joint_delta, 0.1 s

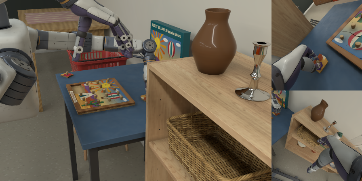R joints 52 132 -3 130 131 -75 27, 278 -333 419, 0 0 -100, 100 0 0, 96, tips 15 -12 123, 21 106 124, 4 106 125, -13 107 122, -28 104 102. L joints 75 27 -79 45 115 -83 -92, 637 191 26, 0 0 -100, 26 97 0, 0, tips 15 -36 125, 16 -60 125, 7 -43 72, -10 -40 65, -22 -39 58. Torso joints 600. Camera 108 -967 624, 34 84 -42, 93 -37 0

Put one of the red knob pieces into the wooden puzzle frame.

R501500500500500500500500t500500500i500500500r500500500 L506508503515500496512499t501490497i501509498m500500497r500500497l501499497
